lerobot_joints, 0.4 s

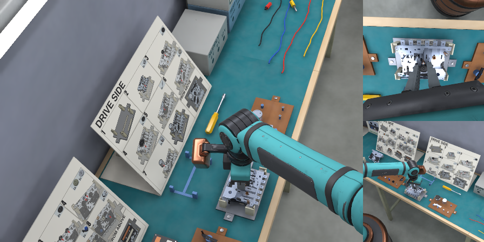R joints 15 -2 114 0 67 -48, 598 -144 838, 1 0 -100, -54 84 0, 17. Camera 178 419 2014, 45 -42 -79, -77 -63 -10
{"j1.pos": 15.2, "j2.pos": -1.5, "j3.pos": 114.4, "j4.pos": 0.3, "j5.pos": 66.6, "j6.pos": -48.2, "grip.pos": 16}

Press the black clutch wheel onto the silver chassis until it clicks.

{"j1.pos": 15.2, "j2.pos": -1.4, "j3.pos": 114.8, "j4.pos": 0.3, "j5.pos": 66.1, "j6.pos": -48.3, "grip.pos": 12}
